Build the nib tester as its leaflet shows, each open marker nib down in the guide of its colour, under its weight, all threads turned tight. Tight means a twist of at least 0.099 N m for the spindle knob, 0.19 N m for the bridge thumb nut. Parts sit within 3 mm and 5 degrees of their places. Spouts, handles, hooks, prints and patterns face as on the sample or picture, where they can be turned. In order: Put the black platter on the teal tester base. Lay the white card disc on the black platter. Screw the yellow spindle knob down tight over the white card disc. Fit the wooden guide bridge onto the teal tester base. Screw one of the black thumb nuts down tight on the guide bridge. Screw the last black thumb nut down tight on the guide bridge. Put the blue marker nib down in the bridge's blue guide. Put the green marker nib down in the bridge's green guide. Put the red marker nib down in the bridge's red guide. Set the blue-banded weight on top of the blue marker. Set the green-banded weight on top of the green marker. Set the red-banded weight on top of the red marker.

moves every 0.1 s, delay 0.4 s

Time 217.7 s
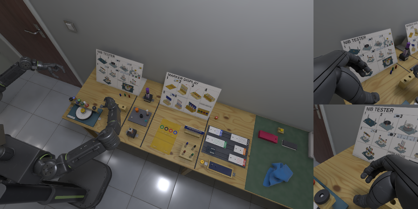C564 R402807400436577507510500599032t512517605i520561605m505562606r492534555l482533550e438735311 L333759433552576462442500419041t513487605i520434606m505434605r491466555l482468550e242746383

B515438500
B516435500
B518432500
B519430500
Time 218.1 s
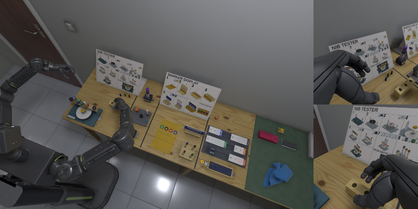C564 R423807398436577507510500599032t512517605i520561605m505562606r492534555l482533550e459735309 L354759431553576462442500419041t513487605i520434606m505434605r491466555l482468550e263746380

B519428500
B519426500
B520425500
B520424500
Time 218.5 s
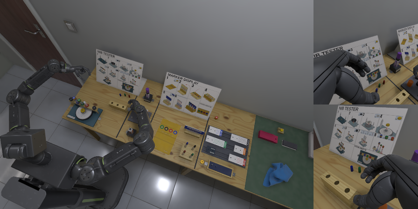C564 R452806395436577507510500599032t512517605i520561605m505562606r492534555l482533550e487735306 L382759428552576463442500419041t513487605i520434606m505434605r491466555l482468550e291746377

B519425500
B519426500
B519427500
B519429500
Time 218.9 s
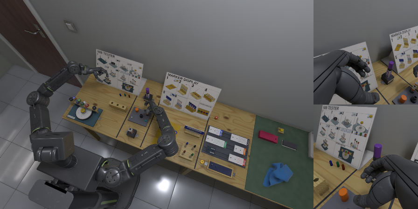C564 R483807392436577507510500599032t512517605i520561605m505562606r492534555l482533550e519735303 L414759425552576463442500419041t513487605i520434606m505434605r491466555l482468550e323746374

B518431500
B517434500
B516438500
B515442500
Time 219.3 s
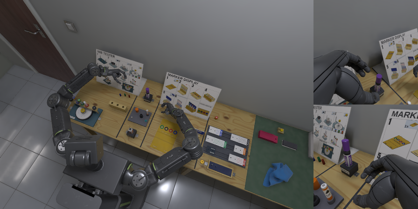C564 R514807388436577507510500599032t512517605i520561605m505562606r492534555l482533550e550735299 L445759421552577463442500419041t513487605i520434606m505434605r491466555l482468550e354746370

B514446500
B513450500
B512456500
B510462500
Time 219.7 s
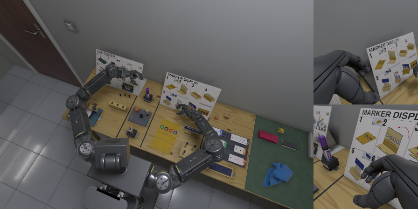C564 R541807385436577507510500599032t512517605i520561605m505562606r492534555l482533550e576735296 L472759418552577463442500419041t513487605i520434606m505434605r491466555l482468550e380746368

B509467500
B507473500
B506479501
B503486500
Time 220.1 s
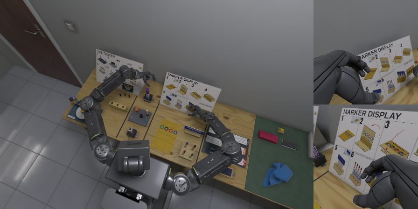C564 R561807383436577507510500599032t512517605i520561605m505562606r492534555l482533550e596735294 L492759416552577463442500419041t513487605i520434606m505434605r491466555l482468550e399746366

B502492500
hold
hold
hold
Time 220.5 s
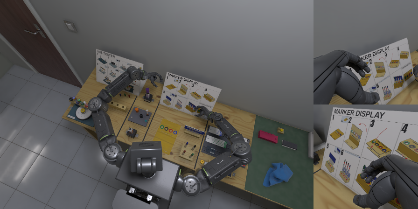C564 R570807383436577507510500600032t512517605i520561605m505562606r492534555l482533550e605735294 L501759415552577463442500419041t513487605i520434606m505434605r491466555l482468550e409746364

hold
hold
hold
hold
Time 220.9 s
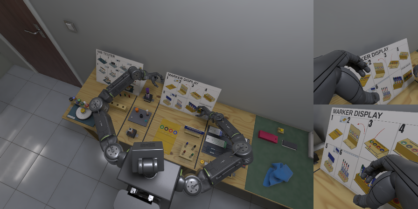C564 R570807383436577507510500600032t512517605i520561605m505562606r492534555l482533550e606735293 L501759415552576463442500419041t513487605i520434606m505434605r491466555l482468550e410746364

hold
R503499496500501500500t500498500i500502500m500502500
R508500492500503500500t500493500i500508500m500508500
R518502485500507500500t500488500i500512500m500512500
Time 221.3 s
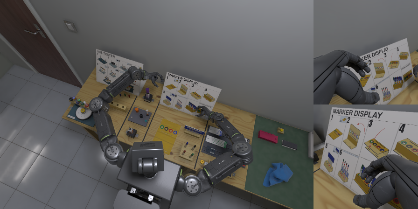C564 R570807383436577507510500599032t512517605i520561605m505562606r492534555l482533550e606735294 L501759415552576463442500419041t513487605i520434606m505434605r491466555l482468550e410746364

R528504480500511500500
R540510479500514500500i500506500
R550516481500516500500
R555523487500519500500
R556526493500521500500
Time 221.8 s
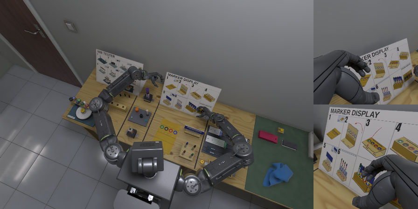C564 R574807380437577509515500599049t512509605i520570605m505570606r492534555l482533550e608734289 L501759415552576462442500419041t513487605i520434606m505434605r491466555l482468550e410746364

R555530500500522500500
R555531504500521500500
R554533508500520500500
R552533510500519500500
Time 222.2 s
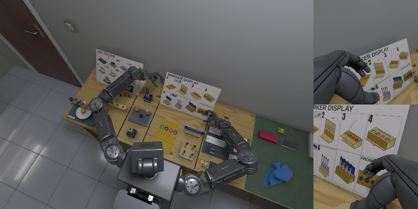C564 R590813375439577522533500594057t512504605i520574605m505574606r492534555l482533550e612740281 L501759415552576463442500419041t513487605i520434606m505434605r491466555l482468550e410746364

R546530511500517499500
R539526510500515499500
R528519508501511499500
R518512505501507499500
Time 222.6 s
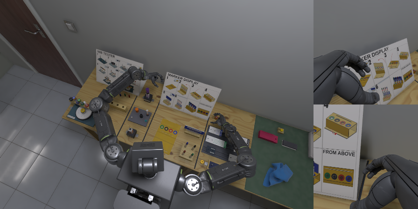C564 R609823377446576535555500584057t512504605i520574605m505574606r492534555l482533550e611750281 L501759415552577463442500419041t513487605i520434606m505434605r491466555l482468550e410746364

R509506503
R503501501500502500500
hold
hold
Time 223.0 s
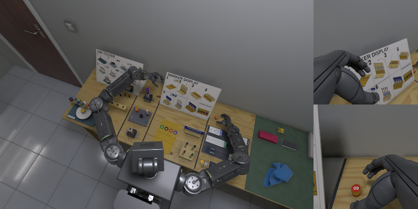C564 R622832380452577543567500574057t512504605i520574605m505574606r492534555l482533550e609758285 L501759415552577463442500419041t513487605i520434606m505434605r491466555l482468550e410746364

hold
hold
R496505501t501501500i500497500m500497500
R493510504t501503500i500495500m500495500
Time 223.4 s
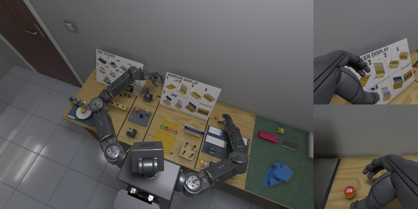C564 R624833381453576544569500572057t512504605i520574605m505574606r492534555l482533550e608758286 L501759415552577463442500419041t513487605i520434606m505434605r491466555l482468550e410746364

R490515507i500495500
R489516508t500503500i500495500m500495500
R489516508t500503500i500495500m500495500
R490515507t500503500i500495500m500495500
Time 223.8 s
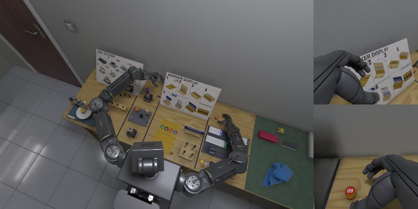C564 R623835381453577544569500572054t513505605i520572605m505571606r492534555l482533550e608760286 L501759415552577463442500419041t513487605i520434606m505434605r491466555l482468550e410746364

R491512506t500503500i500495500m500494500
R493509505t500504500i500495500m500494500
R495505503t500504500i500495500m500494500
Rt500504500i500495500m500494500
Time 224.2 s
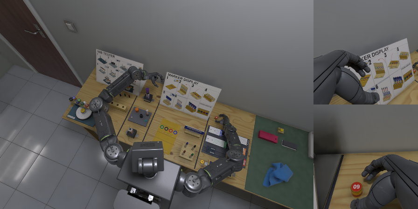C564 R620840384453577544569500573044t513509605i520565605m505565606r492534555l482533550e605765290 L501759415552576463442500419041t513487605i520434606m505434605r491466555l482468550e410746364

R499500499t500505500i500495500m500494500
Rt500505500i500495500m500494500
Rt500505500i500495500m500494500
Rt500506500i500495500m500494500
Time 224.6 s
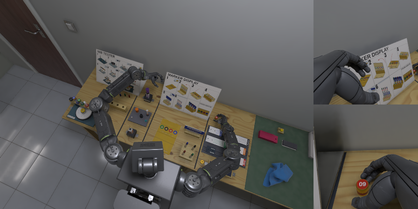C564 R618843386453577544569500572034t513513605i520560605m505559606r492534555l482533550e603767291 L501759415552576463442500419041t513487605i520434606m505434605r491466555l482468550e410746364

Rt500506500i500495500m500494500
Rt500502500i500495500
Ri500495500m500499499
Rt500507498i500498499m499496498
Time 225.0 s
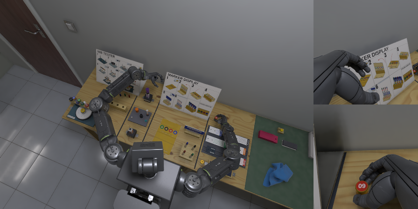C564 R618843386453577544569500572023t513518605i520554605m506553606r492534555l482533550e603767291 L501759415552576463442500419041t513487605i520434606m505434605r491466555l482468550e410746364

Rt501513497i499498498m499495497r500500498l500500498
hold
Rt500510498i499497499m500494498r500500497l501500498
Rl501500498
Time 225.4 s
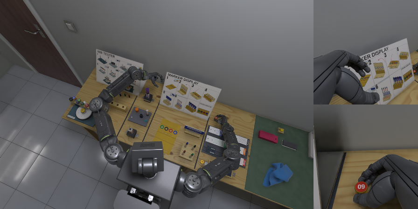C564 R618843386453577544569500572020t513518605i520550606m506552606r492534555l482533550e603767291 L501759415552576463442500419041t513487605i520434606m505434605r491466555l482468550e410746364

R499497499i500496499r500500498
R499493499
R498483499500499500500t500508498r500500498l500500498
R496472497i499498499m499495498
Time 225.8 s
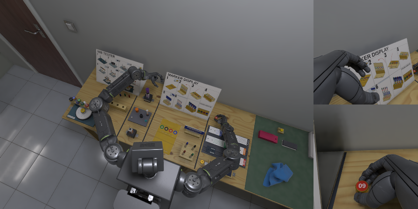C564 R618843386453577544569500572019t513520605i520551605m506552606r492534553l483533548e603767291 L501759415552576463442500419041t513487605i520434606m505434605r491466555l482468550e410746364

R489462494500497500500t500507499r500501498l500501499
R478456489500495500500t500508499
R468452484500493500500t500509498i500497499
R460451481500491500500m500494498l500501499
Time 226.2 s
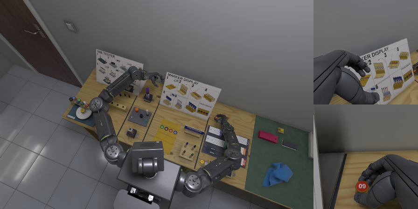C564 R618839386453577544569500573019t513520605i520551605m506552606r492534551l482533546e605763290 L501759415552576462442500419041t513487605i520434606m505434605r491466555l482468550e410746364

R454452481500490500500t501510498i500496499r499501499
R449456484500490501500
R444462488500489501500l500500499
R439469493500489500500r500500499
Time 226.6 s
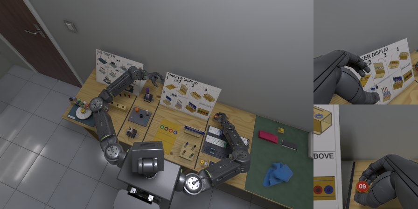C564 R609824382451577541564499577019t513520605i520551605m505552606r492535550l482534545e610748284 L501759415552576462442500419041t513487605i520434606m505434605r491466555l482468550e410746364

R436476498499487500500
R433482502499486500500
R433486506500486501500
R433491508500486500500
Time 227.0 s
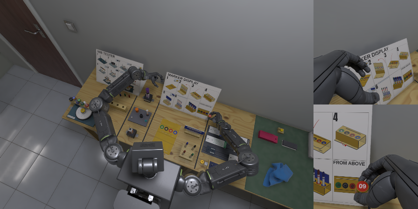C564 R591810378447577536555499584019t513520605i520551605m505552606r491535549l482534544e611735281 L501759415552576462442500419041t513487605i520434606m505434605r491466555l482468550e410746364

R433494509500487500500
R433497510500487500500
R433498511500488501500
R433499512500488501500
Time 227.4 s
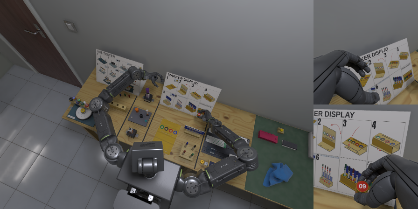C564 R569806379442577527541500591019t513520605i520551605m505552606r491535548l482534544e608731288 L501759415552576462442500419041t513487605i520434606m505434605r491466555l482468550e410746364

R433499512500488500500
R434499512500488500500
R438499511501489500500
R445499509501491501500
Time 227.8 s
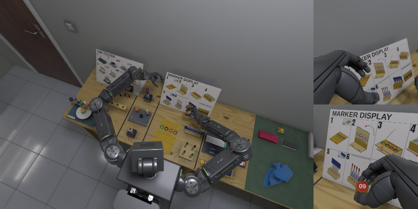C564 R546805383439577518528500596019t513520605i520551605m505552606r491535548l482534544e601730300 L501759415552576463442500419041t513487605i520434606m505434605r491466555l482468550e410746364

R457499507501493500500
R470499504500495500500
R482499502500497500500
hold
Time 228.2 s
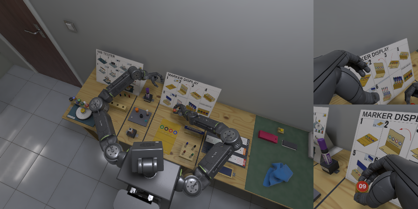C564 R525805387437577510515500599019t513520605i520551605m505552606r491535548l482534544e591731312 L501759415552576463442500419041t513487605i520434606m505434605r491466555l482468550e410746364

hold
hold
hold
hold
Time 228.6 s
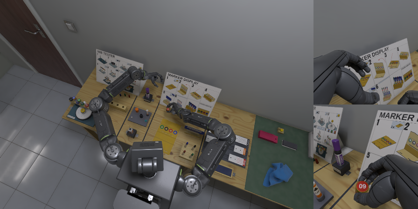C564 R517805389437577507510500599019t513520605i520551605m505552606r491535548l482534544e586731316 L501759415552576463442500419041t513487605i520434606m505434605r491466555l482468550e410746364

hold
R501499498
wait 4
B499504500
B497511500
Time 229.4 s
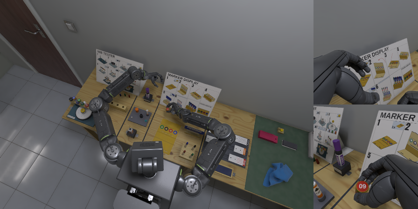C564 R517805389436577507510500599019t513520605i520551605m505552606r491535548l482534544e586731316 L501759415552576462442500419041t513487605i520434606m505434605r491466555l482468550e410746364

B494520500
R497499499 B491529500
Rt499507499i499498500m500495498 B489537500
Rr500500501l500500501 B487544500
B486549500
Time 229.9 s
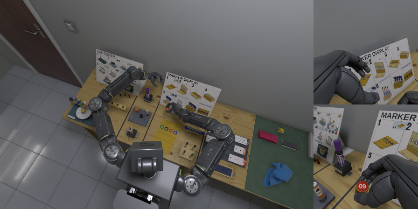C564 R514805389436577507510500599019t513520605i520551605m505552606r491535548l482534544e582731317 L498759416552577463442500419041t513487605i520434606m505434605r491466555l482468550e405746365

Rt500508498 B484555500
Rt501509498 B482560500
Ri499497499m500494498 B481564500
B480567500
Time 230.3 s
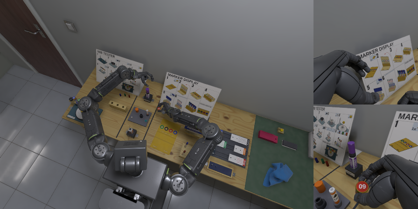C564 R495805390436577507510500599019t512520605i520551605m506552606r492535549l482534544e564731318 L479759417552577463442500419041t513487605i520434606m505434605r491466555l482468550e388746366

Rt501507499m500495498 B480569500
Ri500498499 B479570500
B479569501
Rr500500501 B480567501
